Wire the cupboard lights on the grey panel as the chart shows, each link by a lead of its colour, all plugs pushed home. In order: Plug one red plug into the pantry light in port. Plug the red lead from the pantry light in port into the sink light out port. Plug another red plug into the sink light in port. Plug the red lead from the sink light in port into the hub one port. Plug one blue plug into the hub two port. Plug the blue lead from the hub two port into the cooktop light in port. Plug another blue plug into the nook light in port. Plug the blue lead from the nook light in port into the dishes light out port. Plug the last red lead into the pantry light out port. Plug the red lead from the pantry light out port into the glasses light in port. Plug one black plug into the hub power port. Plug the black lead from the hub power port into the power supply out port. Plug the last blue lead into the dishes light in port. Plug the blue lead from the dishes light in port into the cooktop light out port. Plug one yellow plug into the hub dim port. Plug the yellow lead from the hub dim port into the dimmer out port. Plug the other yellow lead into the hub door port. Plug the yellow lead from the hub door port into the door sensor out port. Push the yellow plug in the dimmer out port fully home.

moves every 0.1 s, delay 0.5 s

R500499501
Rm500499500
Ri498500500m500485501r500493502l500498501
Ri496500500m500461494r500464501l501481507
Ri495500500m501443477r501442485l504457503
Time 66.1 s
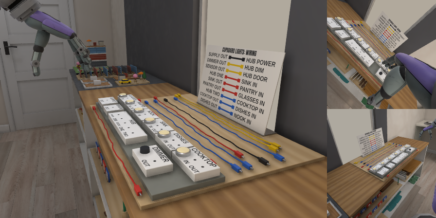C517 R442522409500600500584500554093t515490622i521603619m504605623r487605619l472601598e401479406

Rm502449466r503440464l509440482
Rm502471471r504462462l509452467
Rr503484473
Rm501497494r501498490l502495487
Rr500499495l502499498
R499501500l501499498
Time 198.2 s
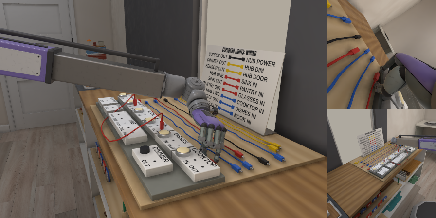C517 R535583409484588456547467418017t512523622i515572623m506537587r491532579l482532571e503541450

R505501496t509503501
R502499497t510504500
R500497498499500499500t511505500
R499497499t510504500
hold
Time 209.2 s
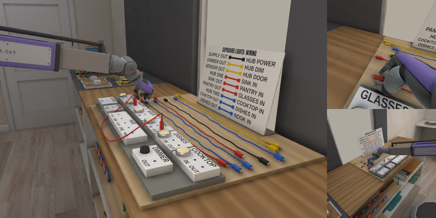C517 R476583565473587542593511536006t515529622i515565623m506536587r491532578l481532571e445533515

Rt500504500i499500500
Rt500504500
Rt500504500i500497500
Rt500504500i501495499
Rt500504500
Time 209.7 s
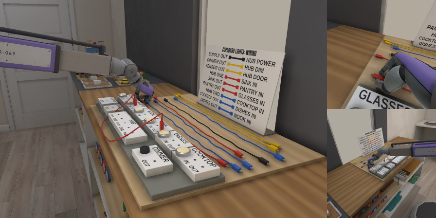C517 R476585565474587542593511536001t515534622i516564622m506536587r491532578l481532571e445535515

Rt500499500
Rt500504498i500497499l501500500
Rt501510495i501491498m500499497r500499496l501500497
Rt502516493i502484496m500498496l502499496
Rt501514494i502483496m500498496r500499496
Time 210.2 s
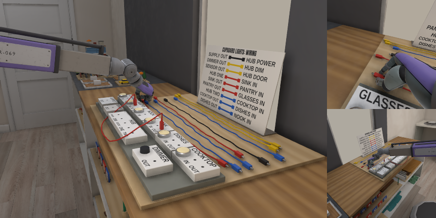C517 R476585565474587542593511536000t515538623i516564622m506536587r491532578l481532571e445535515

Rt501512495m501498496r500499496l502500496
Rm501498496r500499496l502500496
Rt501514495m501498496r500499496l501500496
R498496499t501514494m500498496r500499496l501499496
R498489499
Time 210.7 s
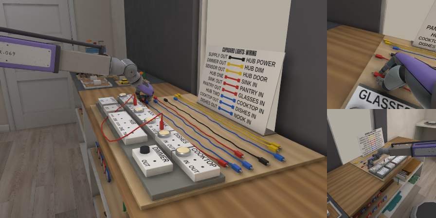C517 R476585565474587542593511536000t516541621i516563622m506535584r492531575l482531567e445535515

R500473495499500499500m500499496r500499496l501500496
R502458490497499498500t501511496i501493498m500499496r500499496
R504451479492499496500t500508497i500496499m500499496r500499496
R506449468487499494500m500499496r500500497
R507451458484500492500t501510497i501493499m500499496
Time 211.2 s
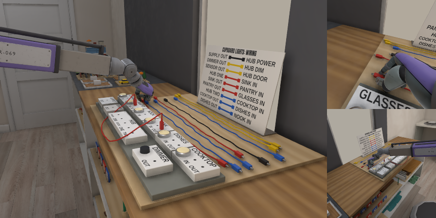C517 R476584565474587542593511536000t515539622i516560622m506534581r492529570l483530561e445533515

R507454454482499492500t501511496i501490498m500499496r500501498
R508457451480499491500t502512495i502489497m500499496r500501497
R509461449479499491500t502514494i502487496
R510464446478499490500t502515494i503485496m500500497
R510468445478498490500
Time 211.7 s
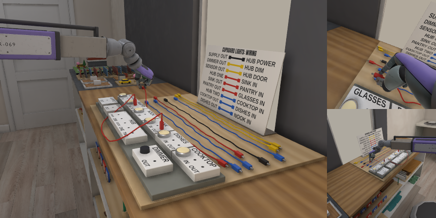C517 R478561553481594527593509535000t515539622i516561622m506533575r492528566l483531557e443512510

R510474443477498490500r499500498
R511478441476498489500
R511485440475498489500
R511492439474498489500
R511498438474498489500
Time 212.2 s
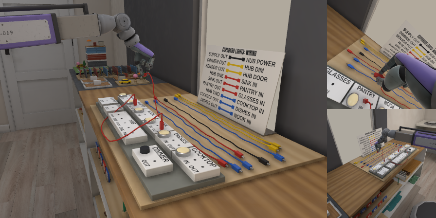C517 R483543526496600493594506534000t515540621i517562622m507532571r493529565l483531557e440493502

R511501438474498489500
R511506439474498489500
R511511441475498490500
R510521445477497491500
R509531449479498491500
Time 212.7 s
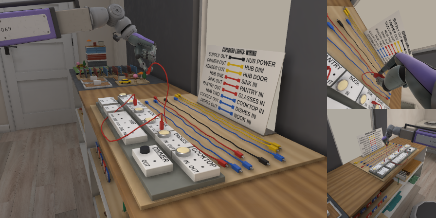C517 R489536495515587454594503535000t515540621i518561622m507532570r492529564l483531557e436492491

R506544463484498493500
R504554479491499496500
R501556491496499499500t504515494
R500549497
R499534499
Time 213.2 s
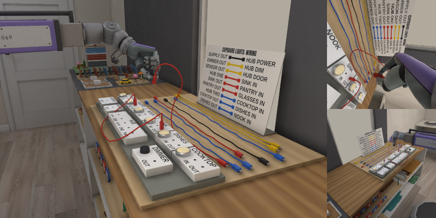C517 R495542465529559425593502537000t515540621i518561622m507532570r492529564l483531557e433508479

R500519499
R500508499t503514495i501486496l500501500
Rt502509497i499491498
Rt502505498i499494498l500500501
Rt502506498m500501501r500500499
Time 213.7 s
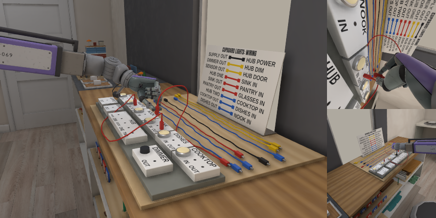C517 R496566459532551420592503538000t516540622i518561622m507532570r492529564l483531557e433531476

Ri501494499l501500502
Rm500500502l501500502
hold
hold
Rt499509497i501493499r500501500l501500502
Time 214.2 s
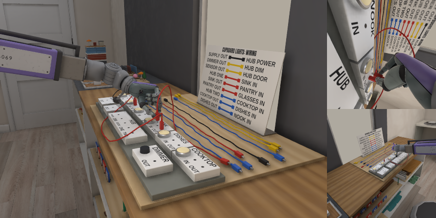C517 R496568459532551420592503538000t516539622i516562622m507532571r492529564l482531557e434532476

hold
hold
hold
hold
hold
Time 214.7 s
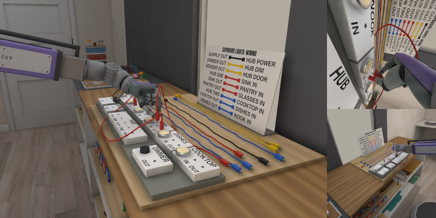C517 R496568459532551420592503538000t516539622i516562622m507532573r492529565l483531558e434532476

hold
R500502502
R500505504t501510496i501492498r499500498
R500506503m500500499l501500500
R500505500i501491498m500500498
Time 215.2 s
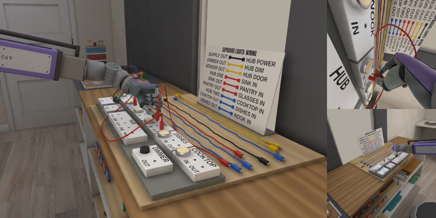C517 R496568459532551420592503538000t515539622i516562622m507532573r492530566l483531558e434532476

R500505499
R500504499
R499503500
R499502499501500501500
R500501498510501504500t503511496i502489497r500500498l501500500
R500499496519501507500t503513495i502487497
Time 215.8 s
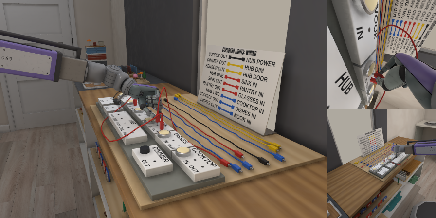C517 R496571460532551420592503538000t515540622i516562622m507532571r492530565l483531558e434535477

R500497495527501510500t503515494i502485496m500500499
R500497494531500511500t504517493i503483495
R501497494531500511500t503515494i502485496
R501497495527501509500t504517493i503483495
R501498497517501506500t504519492i503481494
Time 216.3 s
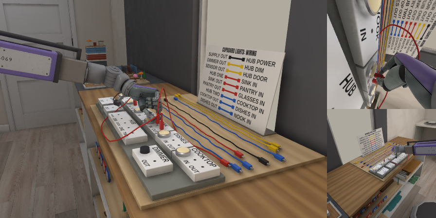C517 R496572460529558424593502538000t514540622i516562622m507532571r492529565l483531557e435532474

Rt504516493i503483495
Rt504518492i503481494
Rt504519491i503480494
hold
hold
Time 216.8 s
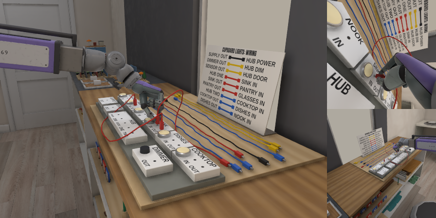C517 R496572459516590460593500537000t514541622i516562622m507533570r492529564l483531557e440521459

hold
hold
hold
hold
hold
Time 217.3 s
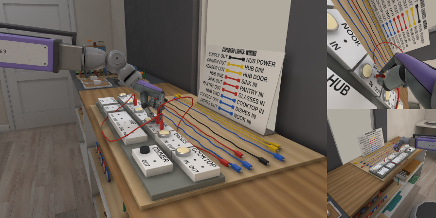C517 R496572459516591462593500537000t513540622i516561622m507533570r492529564l483531557e440521458

hold
hold
hold
hold
hold
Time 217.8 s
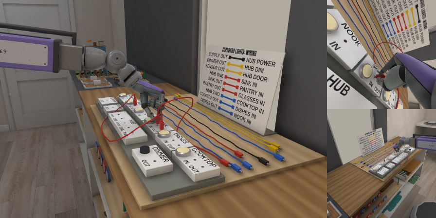C517 R496572459516591462593500537000t513540622i516561622m507533570r492529564l483531557e440521458

hold
hold
hold
hold
hold
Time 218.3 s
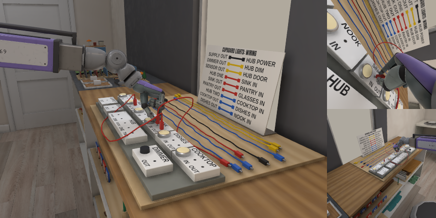C517 R496572459516591462593500537000t513540622i516561622m507532570r492529564l483531557e440521458

hold
hold
hold
hold
hold
hold
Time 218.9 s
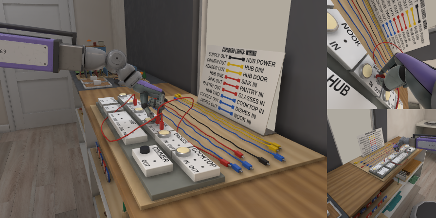C517 R496572459516591462593500537000t513540622i516561622m507532570r492529564l483531557e440521458

hold
hold
hold
hold
hold
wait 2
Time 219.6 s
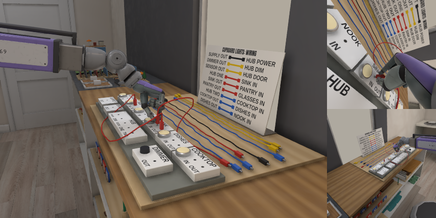C517 R496572459516591462593500537000t514540622i516561622m507532570r492529564l483531557e440521458

hold
hold
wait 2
Rt503521491i503480494
hold
hold
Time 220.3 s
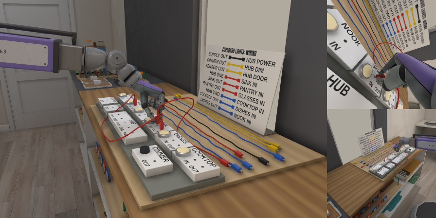C517 R496572459516591462593500537000t514540622i516561622m507532570r492529564l483531557e440521458

R498502500t504523490
R498504500
R498504500
R498503499
hold
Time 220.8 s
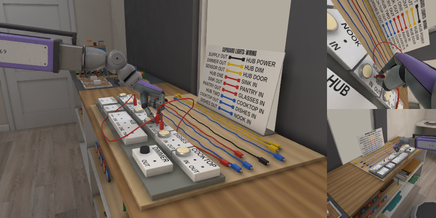C517 R496572459516591462593500537000t514539623i516560622m507532570r492529564l483531557e440521458

R499503499
hold
hold
hold
hold
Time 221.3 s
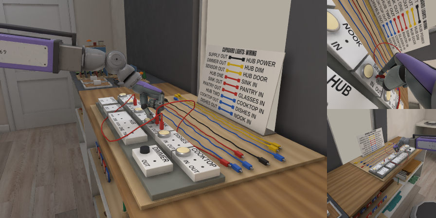C517 R496573460516591462593499537000t513539623i516560622m507533570r492529564l483531557e440522458

R500502499
R500503499
hold
R500504499
hold
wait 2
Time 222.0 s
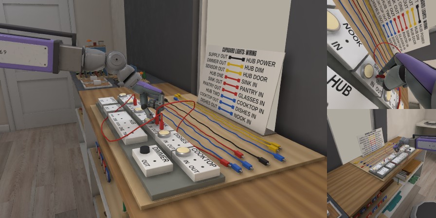C517 R496573460516591462593499537000t513539623i516560622m507533570r492529564l483531557e440522458

hold
hold
R500504499
R500505499
R500506499
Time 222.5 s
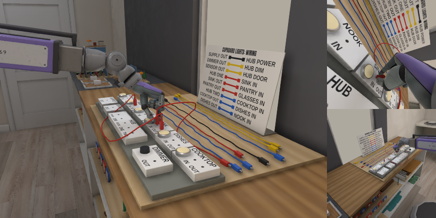C517 R496573460516591462593499537000t512539623i516560622m507533570r492529564l483531557e440522459

R500506499
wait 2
R500503498
R500502498t505515493i502487496m500500503r499500502l500500502
R501501498t504501498i500497500m500501507r499499506l500501509
Rt503492500i499505501m500501512r499501510l500500508
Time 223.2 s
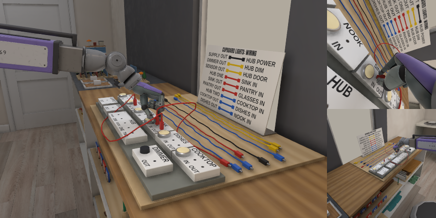C517 R496574460516591462593499537000t511539622i516559622m507533570r492529564l483531557e440523459

R500500499t503491500i499507501m500503513r500501507l500502510
Rt503492500i499507501m500503510r500501505
Rt501496500i500503501r500502506l500501505
Rt500499500i500499500r499502506l500501502
Ri500499500r499502505l500500502
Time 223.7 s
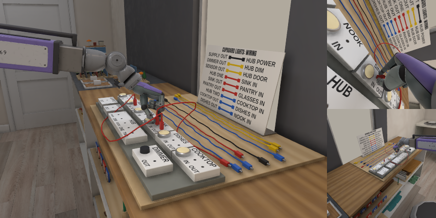C517 R496574460516591462593500537000t512537622i516560622m507533575r492529569l482531562e440522459

hold
Rt500501500r500501501
R500501500r500501500
Rr500501499
Rr500500499
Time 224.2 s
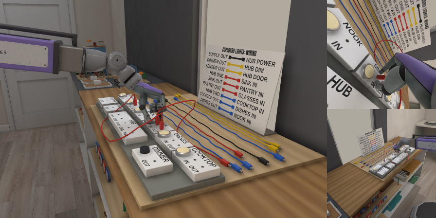C517 R496574460515591462593500537007t515529622i515566623m507536587r491531579l482532570e440522459

Rr500500499
hold
Rr500499499
Rr501499499
Rr501499498
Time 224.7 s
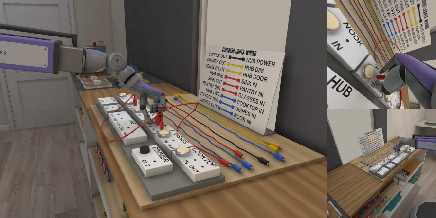C517 R496574460515591462593500537006t515530622i515566623m507536587r491533580l482532571e440523459

hold
hold
hold
Rr499500500
R500499499500496500500
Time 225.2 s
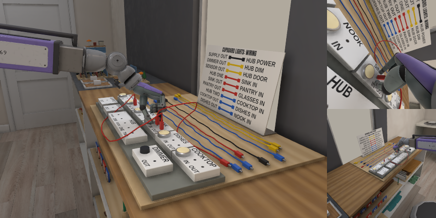C517 R496574460515591462593500537006t515530622i515566623m507536587r492532579l482532571e440523459

R500496497500488500500
R500494496500483500500t500504500i501496500
R501493495500481500500t500505500i501495499
R501495496501485500500t500505500i501495499
R500497497501492500500t499505500
Ri499503501
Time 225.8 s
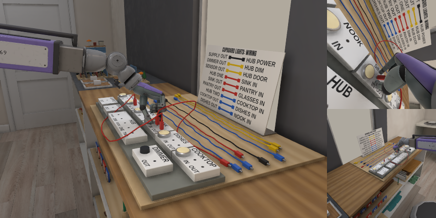C517 R496574460517591463591500541006t515530622i515566623m507536587r491531578l481532571e440522457

Rt500504500i499508501
Rt500504498i499502500
Rt501511496i501492499m500499497r500499497l502500497
Rt502516493i502483496m500498496r500499496l502499496
Rt502516493m500498496r500499496
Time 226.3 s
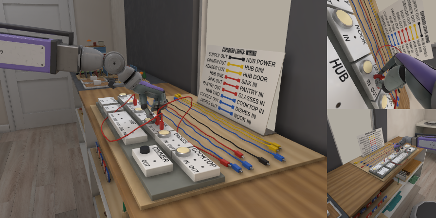C517 R497572459525591468579500561000t515536622i516561622m507536587r491531578l481532571e440521450

Ri502486496m500498496r500499496l502500496
Rm500498496r500499496l502500496
Rm500498496r500499496l502500496
Rt501516494m500498496r500499496l501500496
hold
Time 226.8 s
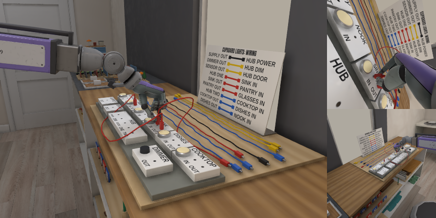C517 R497572459525591468579500561000t515540621i516562622m506535585r491531575l482531568e440521450

Rm500499496r500499496l500500497
hold
Rm501499496r500500496l500500497
Rm501499496r500500496
R500500500t502520491i503481495m500499496l501500499
R499501500t503523488i504477492m500499496r500500497
R498503499t503523488m500499496
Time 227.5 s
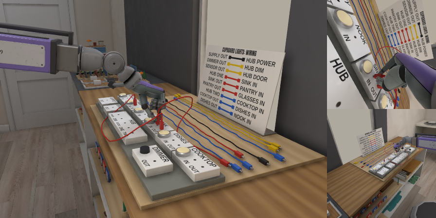C517 R497572459525591468579500561000t515540621i516562622m506534579r492529567l483531558e440521450

R499505499t503525488i504475491m500499496
R499506498m500499496
R499508498
R499509498m500500497
R500510499
R500510498
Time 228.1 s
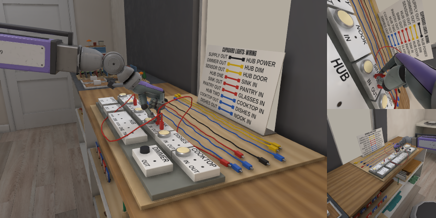C517 R497572459525591468579499561000t515542621i517562622m507533574r492529565l483531557e440521450

hold
hold
hold
hold
hold
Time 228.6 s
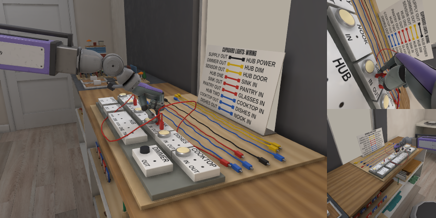C517 R496573459526591468579499561000t510544620i521562623m506533571r492529565l483531557e439522450

hold
R500507497
hold
R499507496
R499507495
hold
R500508496
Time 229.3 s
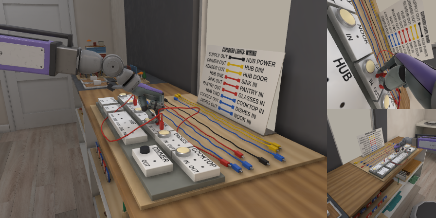C517 R496573459526591468579499561000t509544620i521562623m506533571r492529565l483531557e439523450

hold
hold
R500505497
hold
hold
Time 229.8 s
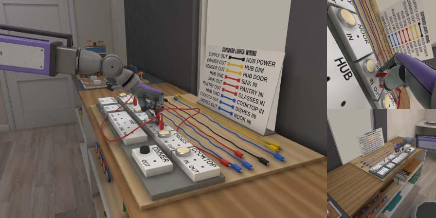C517 R496574458526591469579499561000t509545619i522562623m506533571r492529565l483531557e439523450

R500504497
R500503496t508516493i498477492m501499501r500501500l500500502
R500502496t507502498i496489497m500500507r500500504l501499505
R500501497t506488502i494500500m500501509r499502510l500500508
Rt505486502i494503500m500503513r499501507l499502512
Rt504487502r499501505l499502509
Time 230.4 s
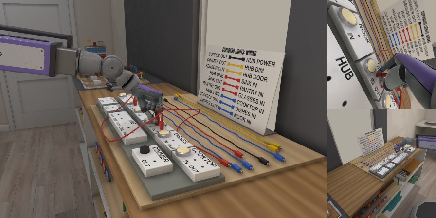C517 R496574458526591469579499561000t509545620i522562623m506533571r492529565l483531557e439523450

Rt501493501i498501500m500502507r500502505
Rt500498500r500502506
R500500498r500502505l500501502
Ri499498500
Ri499497500
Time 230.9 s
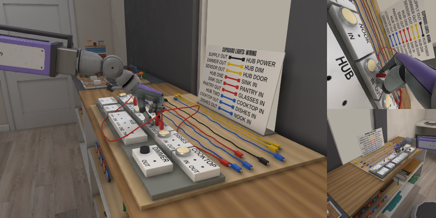C517 R496574458525591468579499561005t515531622i515567623m507535583r491530575l482531568e439523449

hold
hold
Ri500496499r499500500
R500497499r500500499
R498491501i500495499
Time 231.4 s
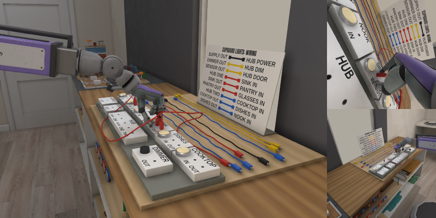C517 R496575458525591468579500561008t515529622i515568623m507536587r491532580l482532571e439523449

R496480504
R493465506r500499499
R496453504499500500500
R503446496498501499500i500501500r500499499
R515454484496502497500t500503500i500504501
R530472469494504495500t500505500i500502501r500500499
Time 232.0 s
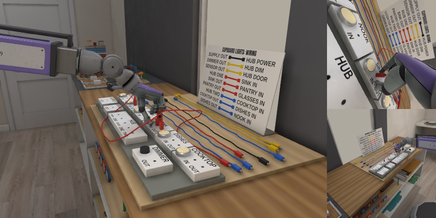C517 R496572458525591468579500561007t515529622i515566622m507536587r491532579l482532571e438520450

R542492457492504494500
R546504453491504494500i500497500
R546511453491504494500i500498500
R543518455493504495500t501508497i501491498m500499498r500499497l501500499
R542524456494503495500t499500500i500498500m499500500r500500499l501500500
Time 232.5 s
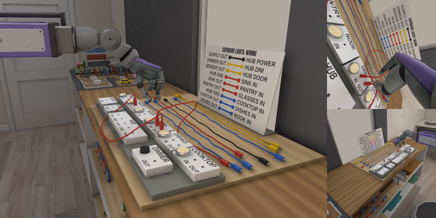C517 R498550456527589464580500560005t515530622i516566623m507536587r491531579l482532570e441504449

R540529458495502496500t500503499i500496499
R539532459t501508497i502491498m500499497r500499497l501499498
R537535461t500497501i500502500m500501501r500500501l500500501
R532536466r500500501
R525535473m500501502
